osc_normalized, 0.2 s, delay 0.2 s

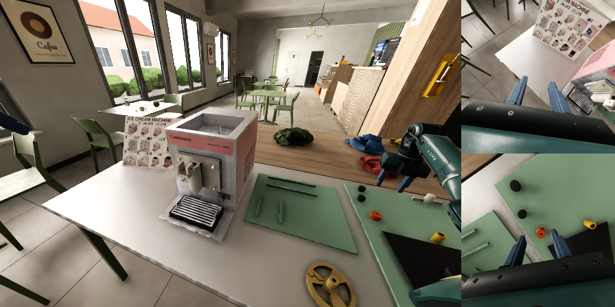R 421 -685 140, 0 0 -100, -71 -70 0, 50. L 510 380 413, 64 0 -77, 0 -100 0, 43. Base. Camera 117 -19 530, 85 -18 -50, -20 -98 0

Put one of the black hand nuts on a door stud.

[0.000, 0.000, 0.000, 0.000, 0.000, 0.000, 0.10, 0.000, 0.000, 0.000, 0.000, 0.000, 0.000, 0.22, -0.051, -0.185, 0.070]
